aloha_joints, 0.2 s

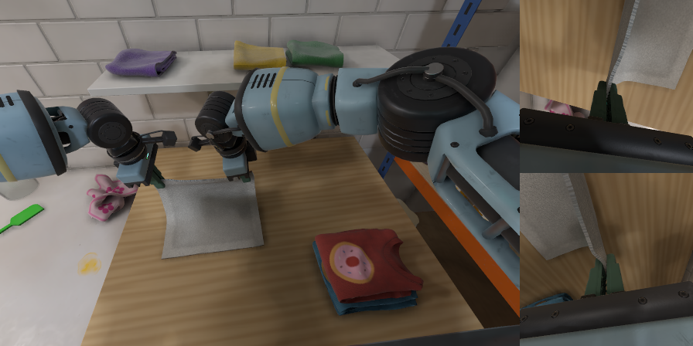R joints 119 -1 -116 68 -84 77 -21, 567 -12 971, 20 -20 -96, 98 0 20, 4. L joints 115 40 -107 92 90 -64 -40, 569 207 969, 20 -12 -97, -98 2 -21, 3. Torso joints 470. Base. Head -6 45. Camera 152 -8 1392, 71 -7 -70, -10 -100 0
[2.012, 0.699, -1.871, 1.600, 1.578, -1.125, -0.701, 0.03, 2.085, -0.021, -2.029, 1.187, -1.472, 1.337, -0.372, 0.04, 0.470, 0.000, 0.000, 0.000, -0.098, 0.780]

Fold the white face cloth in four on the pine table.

[2.013, 0.699, -1.871, 1.601, 1.576, -1.125, -0.700, 0.01, 2.085, -0.021, -2.029, 1.187, -1.472, 1.337, -0.371, 0.06, 0.470, 0.000, 0.000, 0.000, -0.099, 0.780]
